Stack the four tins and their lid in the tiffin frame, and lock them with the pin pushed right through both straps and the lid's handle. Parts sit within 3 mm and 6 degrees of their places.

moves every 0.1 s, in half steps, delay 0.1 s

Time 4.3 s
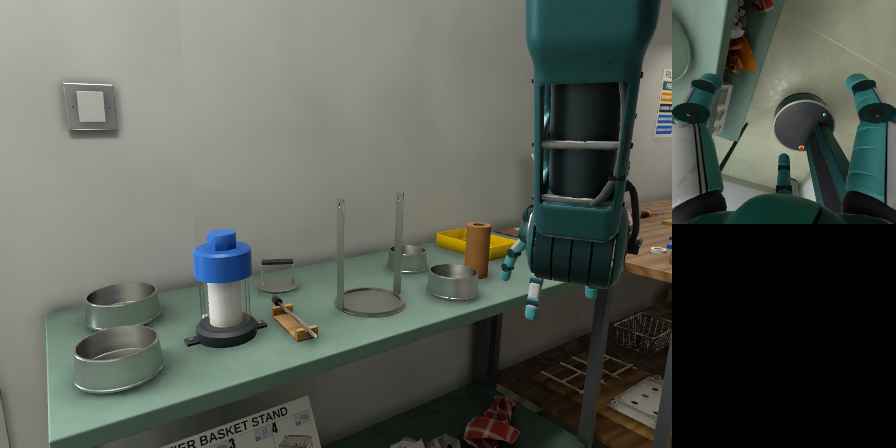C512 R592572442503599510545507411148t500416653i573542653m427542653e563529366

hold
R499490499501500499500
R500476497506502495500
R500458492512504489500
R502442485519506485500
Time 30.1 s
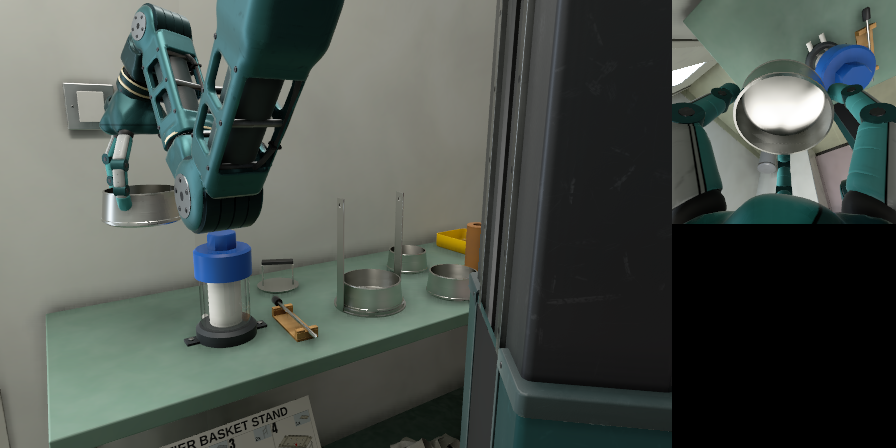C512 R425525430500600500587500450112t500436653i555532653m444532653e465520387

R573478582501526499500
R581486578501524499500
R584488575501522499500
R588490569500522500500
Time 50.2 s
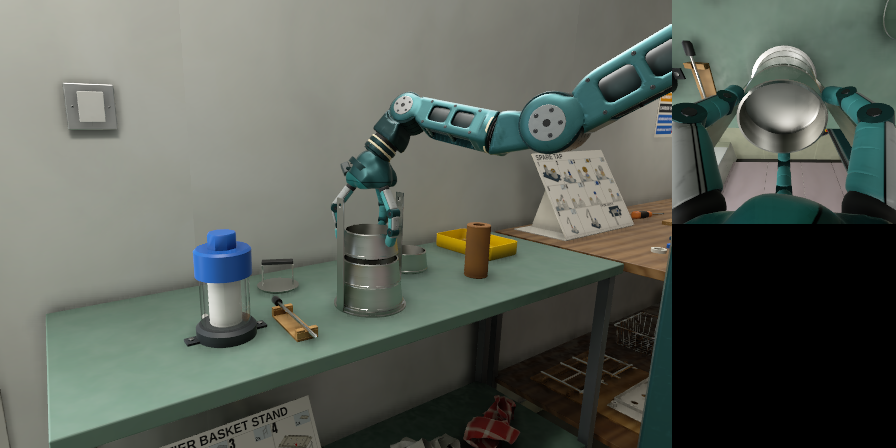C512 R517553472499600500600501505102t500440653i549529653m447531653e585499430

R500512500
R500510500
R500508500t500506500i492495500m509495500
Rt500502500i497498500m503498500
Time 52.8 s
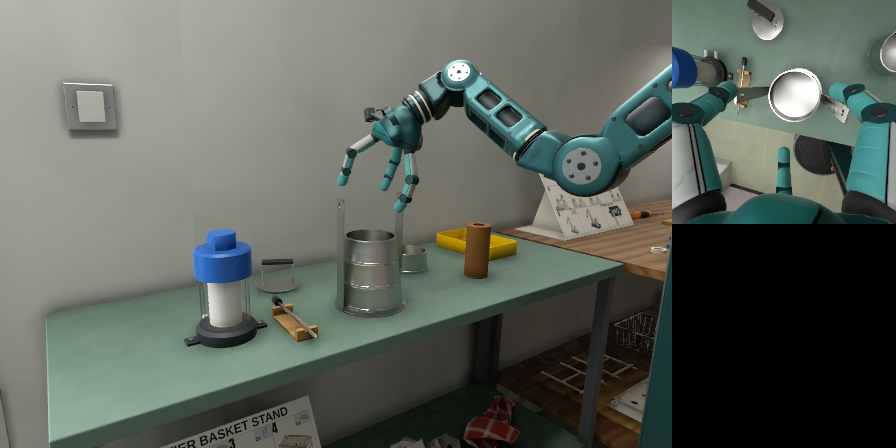C512 R520530465461591516591535523117t500433653i557533653m442533652e599518420

R535526413518482527500
R538534407521482524500
R541538405522480521500
R542542403523480520500
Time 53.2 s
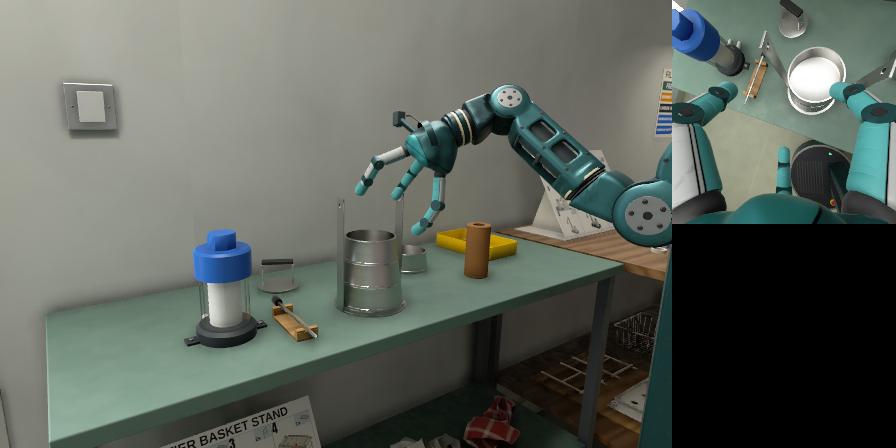C512 R527536446444579523580545541117t500433653i557533653m442533652e616532403

R545544406524480518500
R543544410525480516500
R541540417523484514500
R532532437515488511500
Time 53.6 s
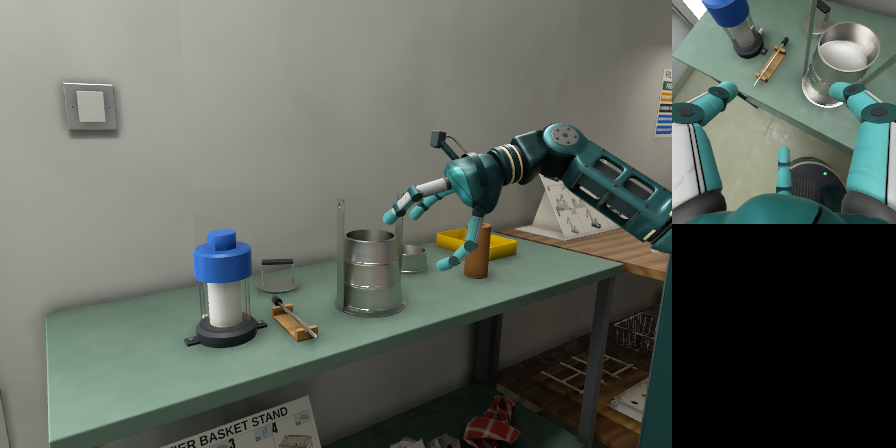C512 R536544428432568528568544558117t500433653i557533653m442533653e636537385

R521522457509492508500
R508512479
hold
hold
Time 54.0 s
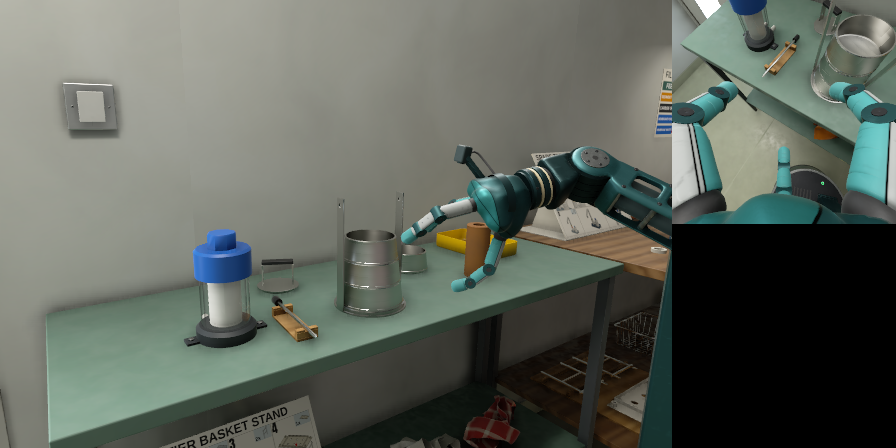C512 R538547422429564529564544563117t500433653i557533653m442533653e642537380

hold
hold
hold
hold
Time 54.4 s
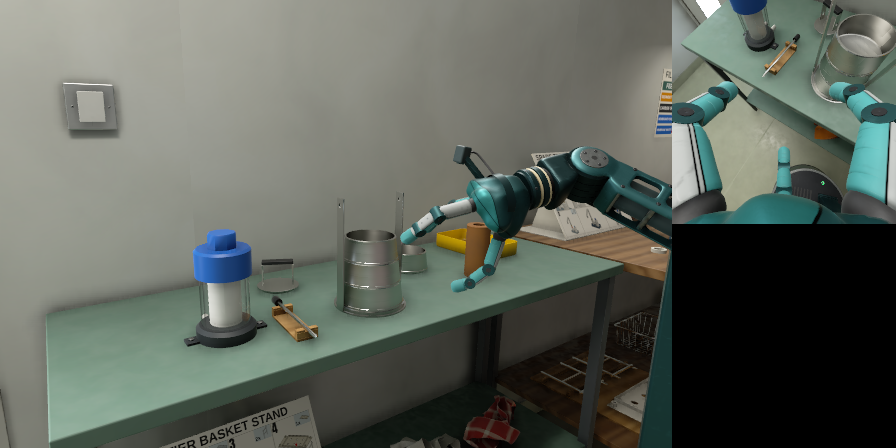C512 R538547422429564528564544563117t500433653i557533653m442533653e642537380

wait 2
B500500498
B502500493
B504500485
B506500477
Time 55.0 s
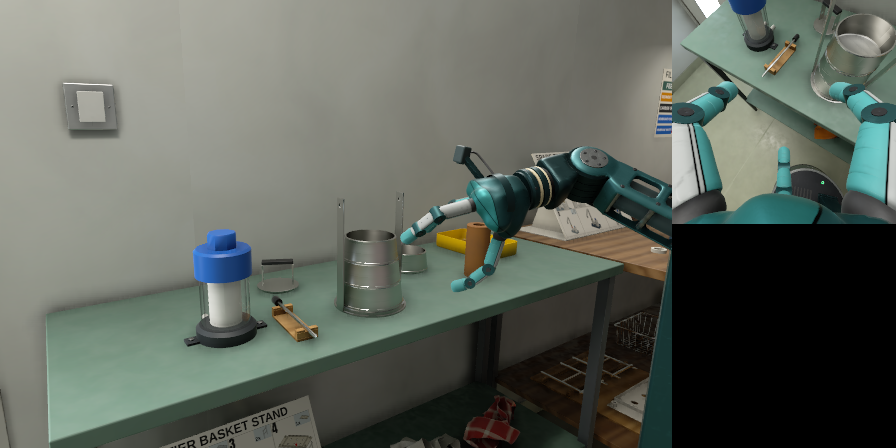C512 R538547423429564529565544562117t500433653i557533653m442533653e641537380

B507500469
B509500461
B511500453
B513499447
